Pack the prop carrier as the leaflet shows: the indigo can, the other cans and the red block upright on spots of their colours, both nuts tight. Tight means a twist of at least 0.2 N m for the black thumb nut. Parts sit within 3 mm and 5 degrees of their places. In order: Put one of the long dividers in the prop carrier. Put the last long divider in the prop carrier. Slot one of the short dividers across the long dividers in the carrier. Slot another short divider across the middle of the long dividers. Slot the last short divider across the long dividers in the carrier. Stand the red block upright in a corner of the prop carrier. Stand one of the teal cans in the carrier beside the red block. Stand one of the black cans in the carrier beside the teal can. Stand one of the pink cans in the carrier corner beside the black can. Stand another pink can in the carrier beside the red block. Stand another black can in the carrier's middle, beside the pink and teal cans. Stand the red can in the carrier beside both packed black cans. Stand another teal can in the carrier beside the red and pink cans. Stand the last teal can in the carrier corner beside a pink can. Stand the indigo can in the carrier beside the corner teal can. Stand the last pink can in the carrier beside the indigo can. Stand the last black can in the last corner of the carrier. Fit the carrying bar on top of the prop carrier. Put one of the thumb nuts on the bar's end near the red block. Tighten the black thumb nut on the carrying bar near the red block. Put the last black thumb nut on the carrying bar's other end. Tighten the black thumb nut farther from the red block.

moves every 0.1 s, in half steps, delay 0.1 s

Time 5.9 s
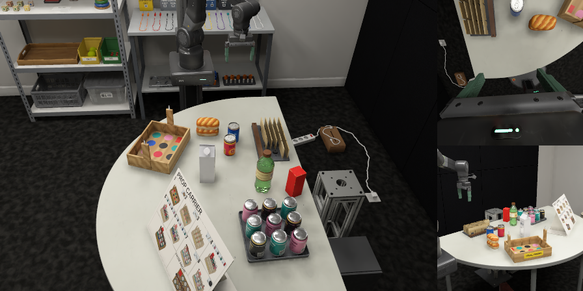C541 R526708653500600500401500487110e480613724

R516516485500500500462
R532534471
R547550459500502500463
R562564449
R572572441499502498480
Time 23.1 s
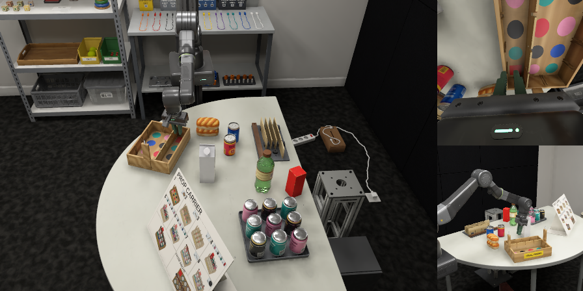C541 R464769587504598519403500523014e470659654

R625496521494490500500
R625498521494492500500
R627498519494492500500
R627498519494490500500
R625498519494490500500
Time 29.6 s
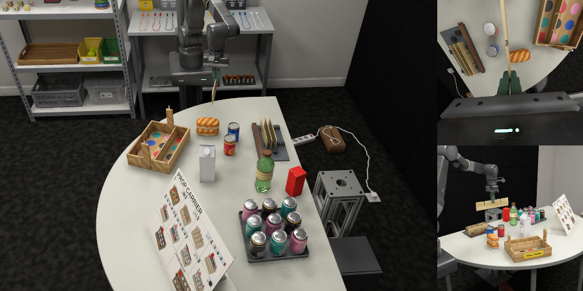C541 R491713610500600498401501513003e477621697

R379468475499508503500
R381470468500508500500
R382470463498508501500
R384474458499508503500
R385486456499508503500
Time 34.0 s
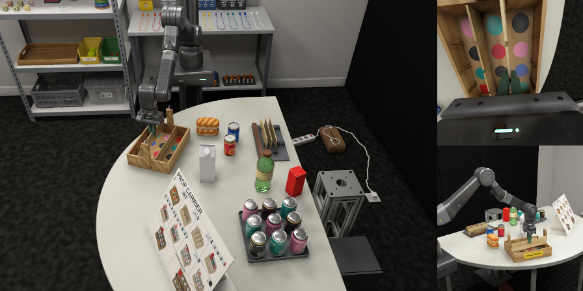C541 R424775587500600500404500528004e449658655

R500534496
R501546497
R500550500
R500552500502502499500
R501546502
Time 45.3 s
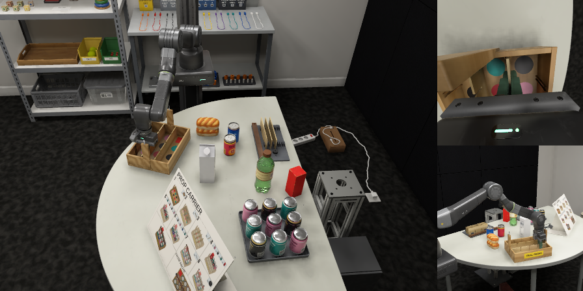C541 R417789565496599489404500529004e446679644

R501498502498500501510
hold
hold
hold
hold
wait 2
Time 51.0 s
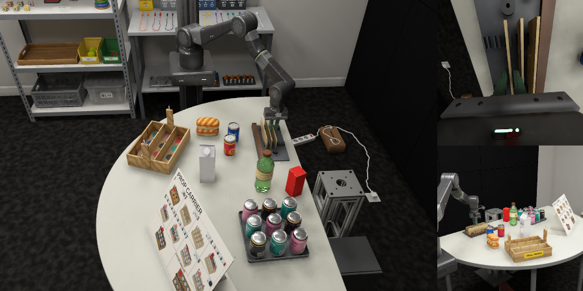C541 R571785612500600500400500493004e530672676

hold
hold
hold
hold
hold
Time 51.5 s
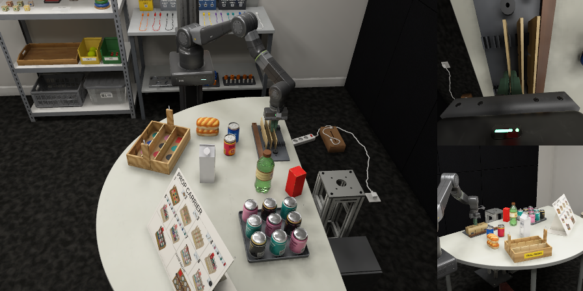C541 R571785612499600500400499493003e530672676

hold
R498486501
R498470501
R496442501
R494420500502498499500
R483406494502496499500
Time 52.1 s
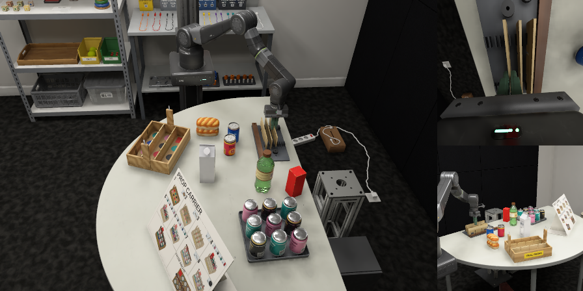C541 R571774612500600500400500493003e528665678

R467408487500492500500
R443420479500486500500
R425436471500480500500
R406454460500476500500
R393470455500472500500
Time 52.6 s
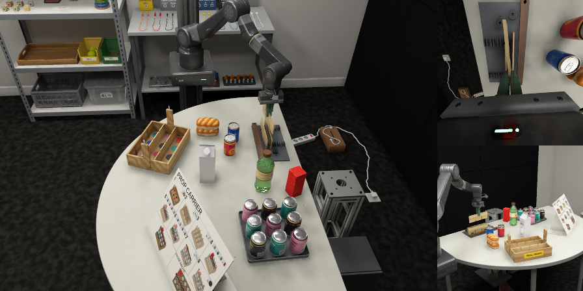C541 R558756606500600500402500480003e516653677

R386486453500470500500
R387498455501470502500
R386504457499470503500
R383504463498470501500
R380504470500470500500
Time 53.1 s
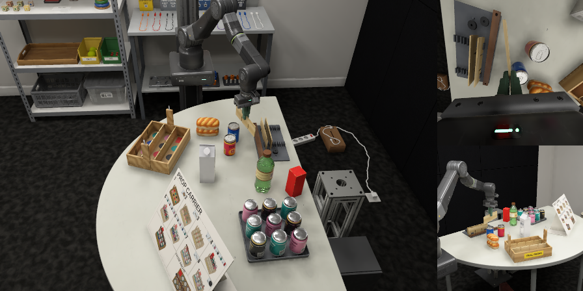C541 R524754592500600500413500451003e500650670

R378504477500470500500
R377504484500470500500
R376504493498470501500
R377506501498468501500
R377506508501468502500
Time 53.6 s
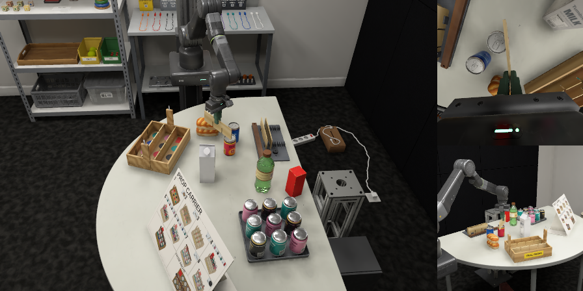C541 R494756589501600500428500430003e484646666

R378504516501470502500
R380506522500470500500
R379504526500470500500
R380504528501470502500
R385508528499472503500
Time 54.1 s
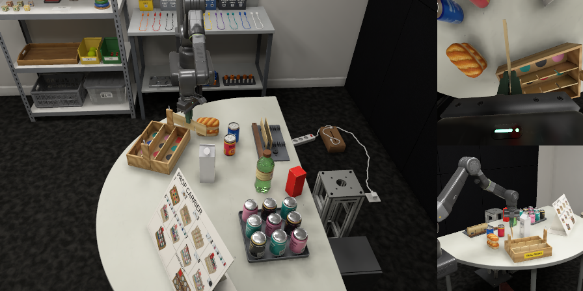C541 R460758593501600500452501413003e467642667

R392512526498474501500
R412520522500478500500
R435530516501484502500
R466532511501490502500
R487528505
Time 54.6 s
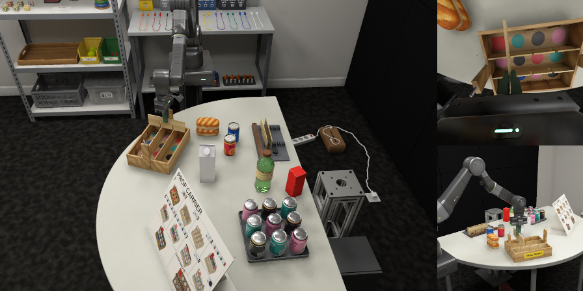C541 R436765599500600500471500404003e456644665

R497514503
hold
hold
hold
R503504503
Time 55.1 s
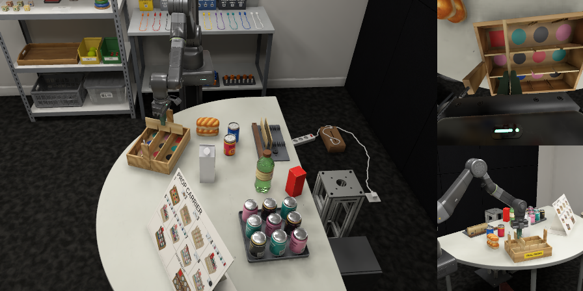C541 R436767599500600500471500404003e456645664

R503508503
R503512503
R501512502
R501510502
R501510502
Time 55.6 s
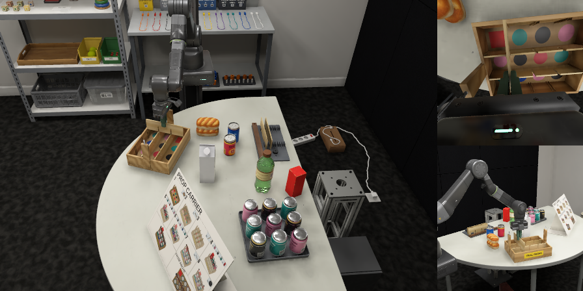C541 R436770599500600500471500404003e456646663

R501510502
R501512502
R501514502
R501518502
R501522502
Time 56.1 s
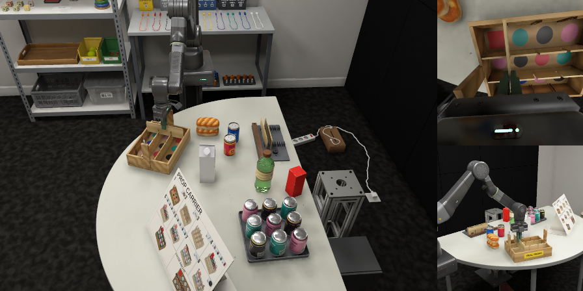C541 R436774599500600500471500404003e456649661

R501524502
R501526502
R501528502
R501528502
R501524502
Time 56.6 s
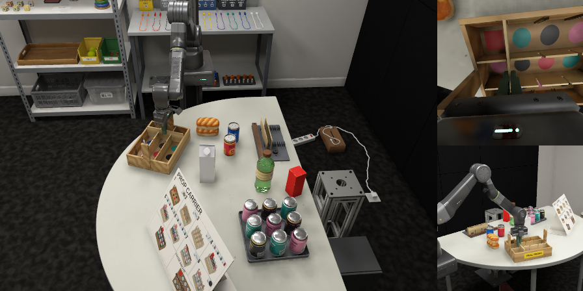C541 R436782599500600500471500404003e456653657

R501518502
R501512502
hold
R501504502
hold
hold
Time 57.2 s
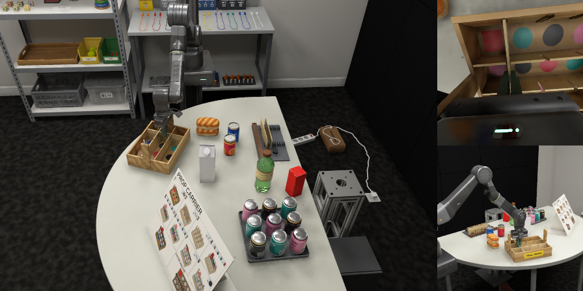C541 R436784599500600500471500404003e455655656

R501498502
hold
hold
hold
R501498502500500500511
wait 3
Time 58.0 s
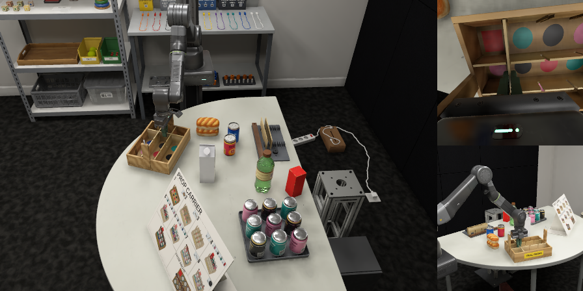C541 R436784599500600500471500404014e455655656

hold
hold
R501488502
R501474502
R501452502
R503434503
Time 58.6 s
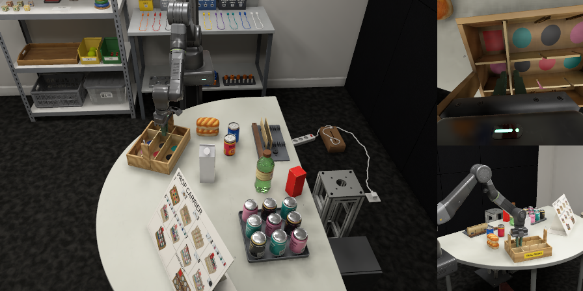C541 R436777599500600500471500404014e456651659

R510432503500502500500
R521446505500506500500
R547462510500512500500
R573472513500520500500
R598484517500526500500
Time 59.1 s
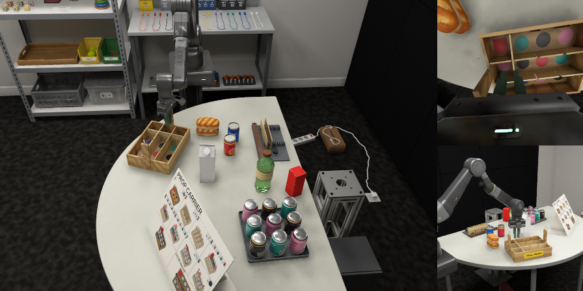C541 R448765601500600500460500408014e461643666

R614496519500530500500
R621500521500532500500
R622500523500532500500
R622500523500532500500
R622502523499534498500
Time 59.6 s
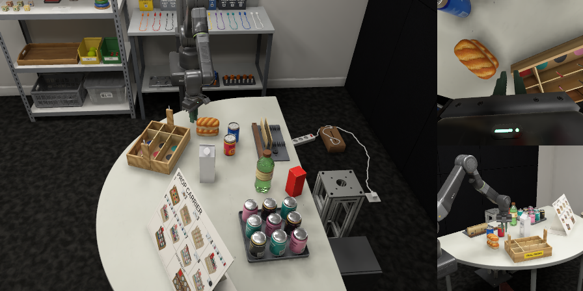C541 R478766606499600500437499423014e479640671

R621502521499534498500
R621500521501532497500
R621500521502532499500
R621500521500532500500
R621500521499534498500
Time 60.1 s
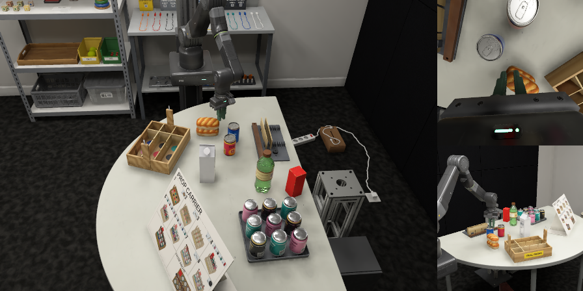C541 R515766612499600500414499448014e497642676

R621500521499534498500
R619500521499532498500
R619500521499532498500
R619500521499532498500
R615500521502532499500
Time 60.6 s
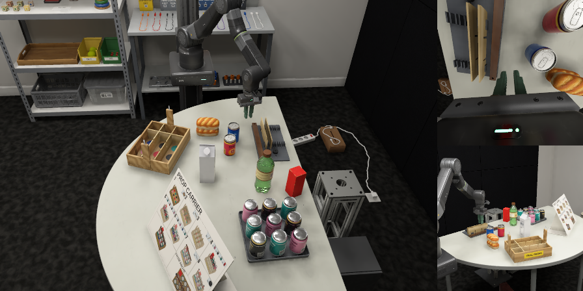C541 R545767617499600500403499474014e514648681

R601500518500528500500
R580500513499522498500
R553498510499514498500
R531496508499508498500
R515498505499504498500
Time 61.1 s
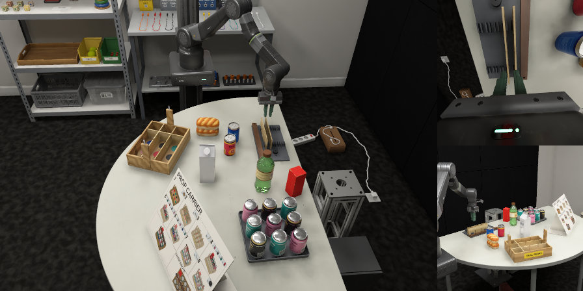C541 R565767620499600500400499492014e523654683

hold
hold
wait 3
R496498500
hold
hold
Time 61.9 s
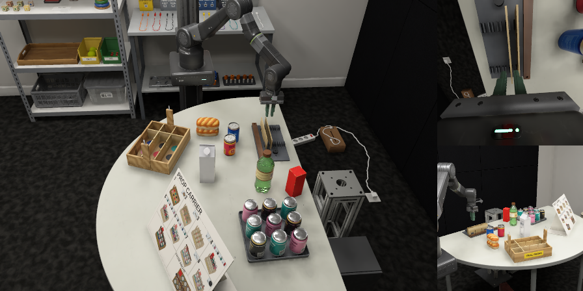C541 R565767620500600500400500493014e523654683

hold
R497508493
R499522481
R499540468
R499552464
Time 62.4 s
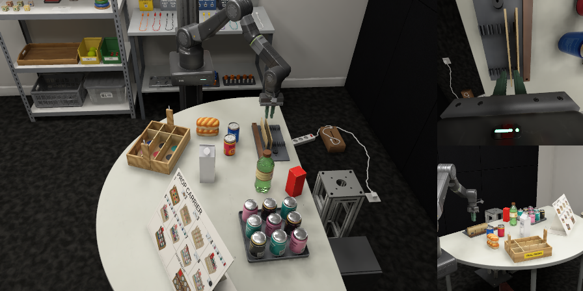C541 R565772616500600500400500493014e525659680

R500554472
R499550485
R498538494500500500500
R497526499500500500486
R499514503
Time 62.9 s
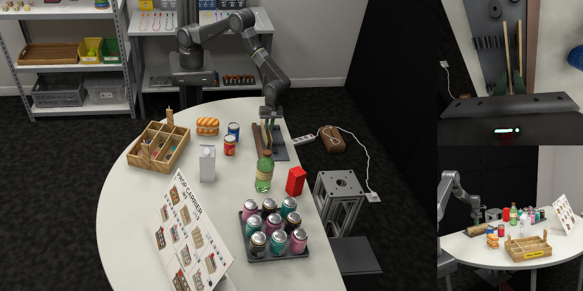C541 R565784611499600500400499493014e527669674

R499504503
hold
hold
hold
hold
R498486501
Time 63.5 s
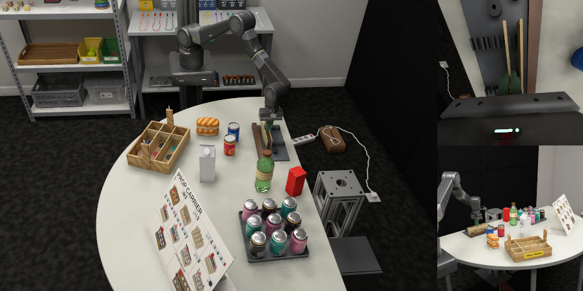C541 R565785612500600500400500493003e527669674

R498470501
R498442501
R496424501
R490418502500498500500
R478424500500496500500
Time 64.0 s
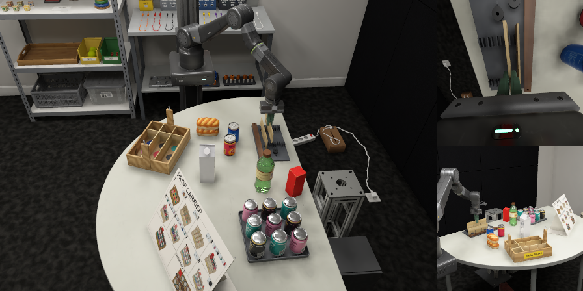C541 R565770611500600500400500492003e524660678

R457434493500490500500
R431446487502484499500
R405462480502476499500
R389476478500472500500
R380488477498470501500
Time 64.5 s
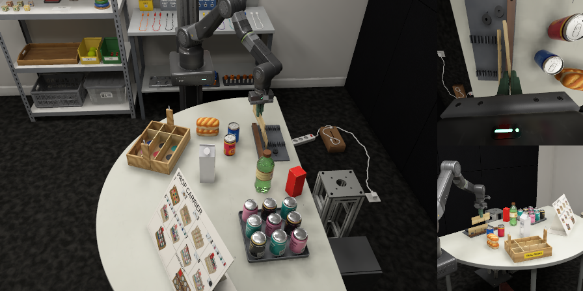C541 R544758607500600500403501475003e511649678

R378494477499468503500
R378498477501468502500
R378500477500470500500
R378502475500470500500
R378500475500470500500
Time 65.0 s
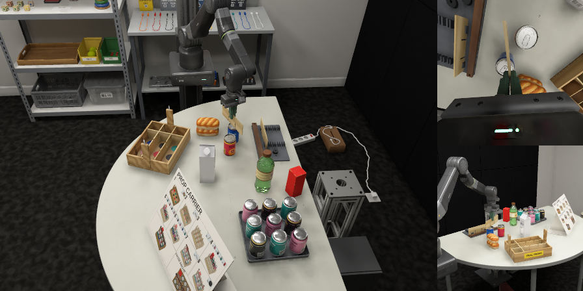C541 R512758600500600500415500448003e494644673

R378500477500470500500
R380500477498468501500
R380502477499468503500
R378502477501470502500
R378502477500470500500
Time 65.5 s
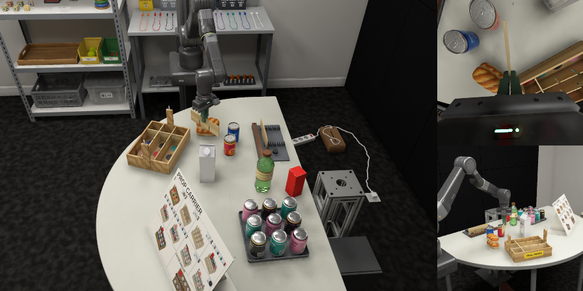C541 R475758593500600501436501423003e478644667

R380500477498468501500
R380500477498468501500
R380502477501470502500
R383504478501470502500
R392508479498472501500
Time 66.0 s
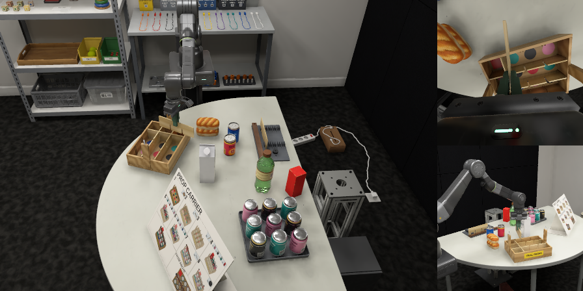C541 R443759586500600501461501408003e461648661

R413518484498478501500
R438528489500484500500
R466530494500490500500
R487524499
R498514501
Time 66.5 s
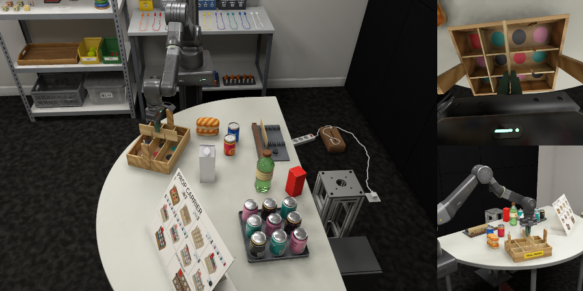C541 R431767584500600501471501404003e453655657

hold
hold
R501498504
hold
R503502503
R503508503
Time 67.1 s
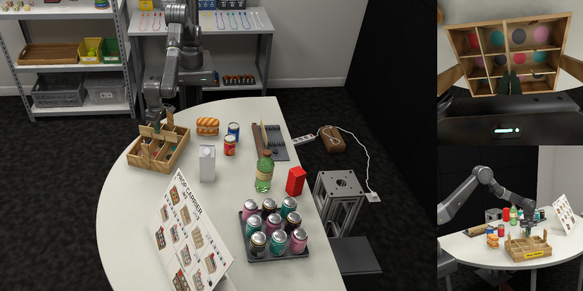C541 R431767584500600500471500404003e453655656

R503512503
R501512502
R501510502
R501510502
R501510502
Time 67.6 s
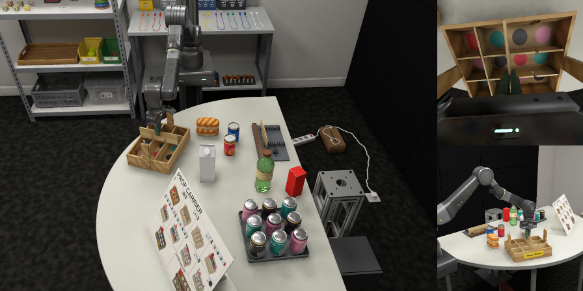C541 R431771584500600500471500404003e453657655

R501512502
R501514502
R499518503
R499522503
R499526503
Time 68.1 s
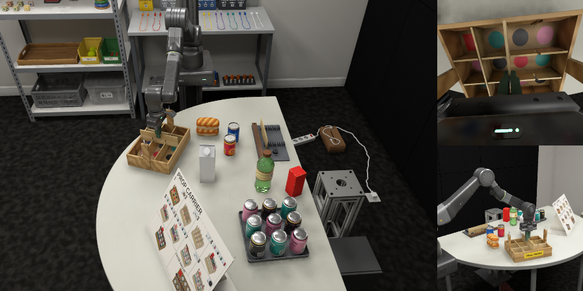C541 R431775584500600500471500404003e453659653

R499528503
R499528503
R499528503
R499526503
R499518503
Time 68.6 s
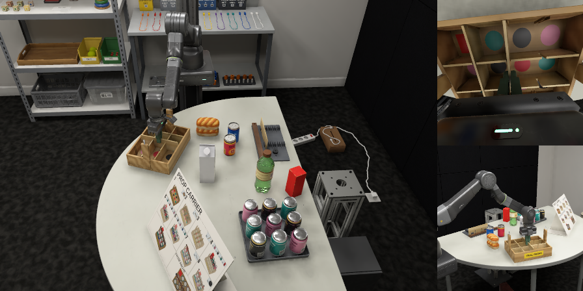C541 R431783584500600500471500404003e453664651

R499512503
R499506503
hold
hold
R501498502
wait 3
R501498502500500500511
hold
hold
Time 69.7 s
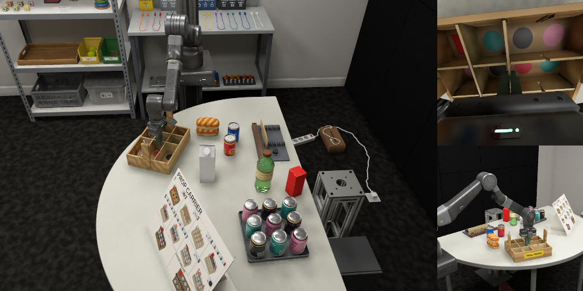C541 R431785584500600500471501404003e453665650

hold
hold
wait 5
R503500503
hold
hold
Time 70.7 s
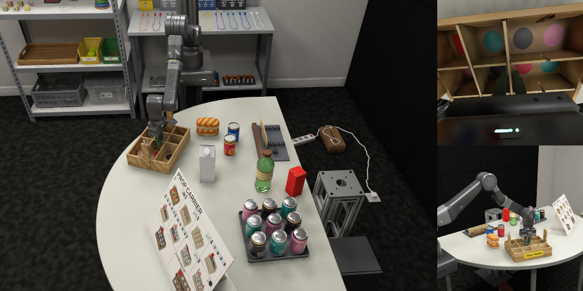C541 R432785584500600501471501404014e453665650

hold
R501486502
R501472502
R503454503
R508442505498502501500
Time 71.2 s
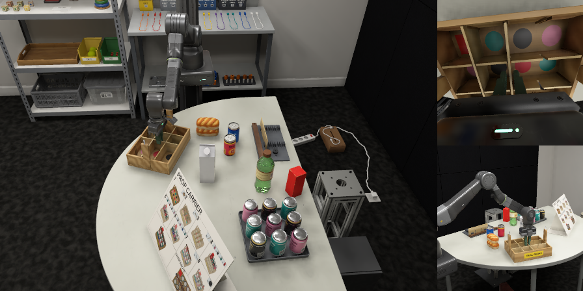C541 R432778584500600500471500404014e453661652

R529446510498508501500
R555458516500516500500
R586474525503522501500
R610486531501528502500
R622492535500532500500
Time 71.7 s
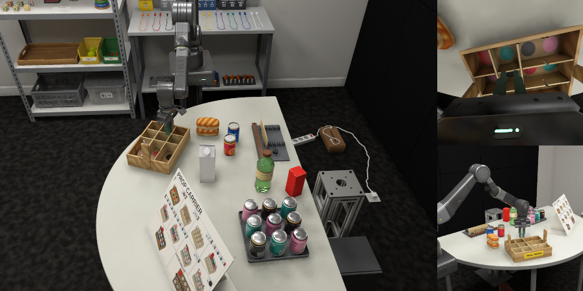C541 R450770589499600500455500411014e464652659

R623494537499534498500
R625496536500534500500
R625494536500534500500
R625496538499534498500
R623494537499534498500
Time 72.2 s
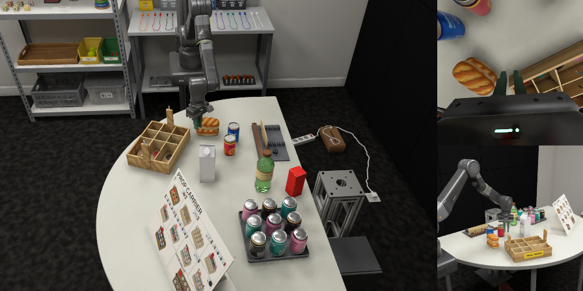C541 R487769600499600500427499432014e482646666

R623494537502534499500
R625496536502534499500
R625498536499534498500
R623496537499534498500
R622494535500534500500
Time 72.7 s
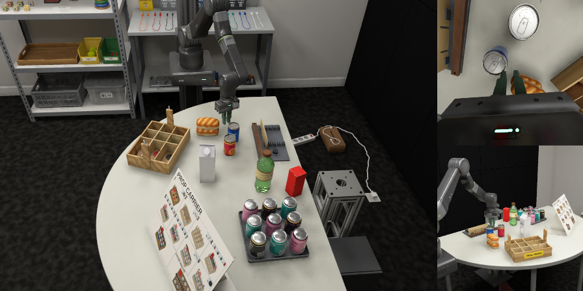C541 R521768609499600500409499459014e500646674

R622496535500532500500
R622496535499532498500
R618494537501532497500
R604496532501530497500
R586496525499524498500
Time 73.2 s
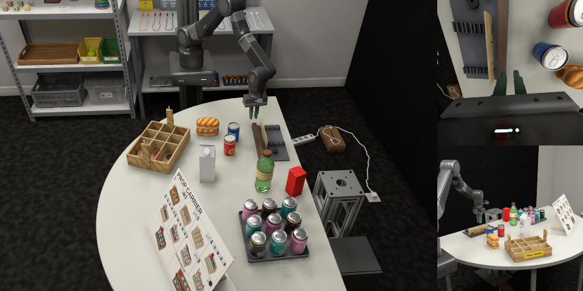C541 R550767617499600500401499484014e516650681

R558496519499516498500
R535498513500510500500
R515498505
hold
hold
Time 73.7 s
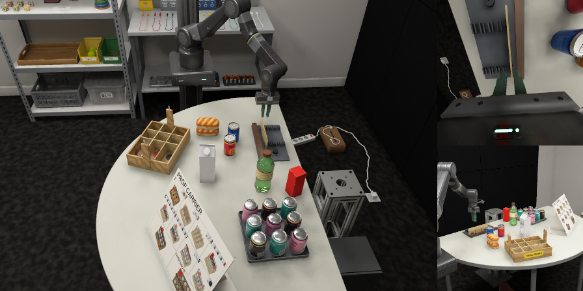C541 R560767620499600500400499493014e521652683

hold
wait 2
R496498501
R494498502
hold
hold
